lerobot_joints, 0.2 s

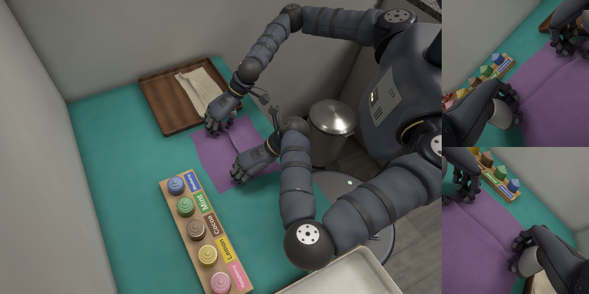R joints 73 33 -84 102 56 -58 34, 547 -24 14, 0 1 -100, 76 65 1, 27, tips 16 28 123, 21 67 124, 4 72 124, -13 68 122, -28 71 109. L joints 81 39 -98 129 41 -98 112, 453 134 14, 2 0 -100, -93 -36 -2, 27, tips 16 -30 123, 21 -70 125, 4 -74 124, -13 -70 122, -27 -71 109. Torso joints 591. Base. Camera 482 621 837, 6 -57 -82, -99 -12 0
{"right_j1.pos": 73.4, "right_j2.pos": 32.7, "right_j3.pos": -83.5, "right_j4.pos": 102.4, "right_j5.pos": 56.0, "right_j6.pos": -58.1, "right_j7.pos": 34.2, "right_grip.pos": 28, "right_thumb_x.pos": 15.7, "right_thumb_y.pos": 27.6, "right_thumb_z.pos": 122.8, "right_index_x.pos": 21.0, "right_index_y.pos": 67.2, "right_index_z.pos": 124.3, "right_middle_x.pos": 4.0, "right_middle_y.pos": 72.0, "right_middle_z.pos": 124.4, "right_ring_x.pos": -12.6, "right_ring_y.pos": 68.2, "right_ring_z.pos": 121.6, "right_little_x.pos": -27.7, "right_little_y.pos": 70.6, "right_little_z.pos": 109.0, "left_j1.pos": 81.0, "left_j2.pos": 39.0, "left_j3.pos": -98.3, "left_j4.pos": 129.1, "left_j5.pos": 40.5, "left_j6.pos": -98.4, "left_j7.pos": 111.8, "left_grip.pos": 28, "left_thumb_x.pos": 15.7, "left_thumb_y.pos": -30.2, "left_thumb_z.pos": 122.9, "left_index_x.pos": 21.2, "left_index_y.pos": -70.0, "left_index_z.pos": 124.9, "left_middle_x.pos": 3.7, "left_middle_y.pos": -74.1, "left_middle_z.pos": 124.5, "left_ring_x.pos": -12.9, "left_ring_y.pos": -69.5, "left_ring_z.pos": 122.0, "left_little_x.pos": -27.5, "left_little_y.pos": -71.3, "left_little_z.pos": 109.3, "t1.pos": 590.6, "forward.pos": 0.0, "left.pos": 0.0, "turn_left.pos": 0.0}

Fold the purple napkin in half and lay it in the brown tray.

{"right_j1.pos": 73.2, "right_j2.pos": 32.8, "right_j3.pos": -83.6, "right_j4.pos": 102.6, "right_j5.pos": 55.6, "right_j6.pos": -58.1, "right_j7.pos": 34.5, "right_grip.pos": 29, "right_thumb_x.pos": 15.7, "right_thumb_y.pos": 24.1, "right_thumb_z.pos": 123.8, "right_index_x.pos": 21.0, "right_index_y.pos": 66.6, "right_index_z.pos": 124.4, "right_middle_x.pos": 4.0, "right_middle_y.pos": 69.9, "right_middle_z.pos": 124.3, "right_ring_x.pos": -12.6, "right_ring_y.pos": 65.1, "right_ring_z.pos": 121.6, "right_little_x.pos": -27.7, "right_little_y.pos": 67.2, "right_little_z.pos": 109.0, "left_j1.pos": 80.8, "left_j2.pos": 38.8, "left_j3.pos": -98.3, "left_j4.pos": 129.0, "left_j5.pos": 40.9, "left_j6.pos": -98.5, "left_j7.pos": 111.9, "left_grip.pos": 30, "left_thumb_x.pos": 15.2, "left_thumb_y.pos": -26.4, "left_thumb_z.pos": 123.8, "left_index_x.pos": 21.2, "left_index_y.pos": -69.0, "left_index_z.pos": 124.9, "left_middle_x.pos": 3.7, "left_middle_y.pos": -72.3, "left_middle_z.pos": 124.5, "left_ring_x.pos": -12.9, "left_ring_y.pos": -67.6, "left_ring_z.pos": 122.0, "left_little_x.pos": -27.4, "left_little_y.pos": -69.4, "left_little_z.pos": 109.3, "t1.pos": 590.4, "forward.pos": -0.1, "left.pos": 0.0, "turn_left.pos": 0.0}
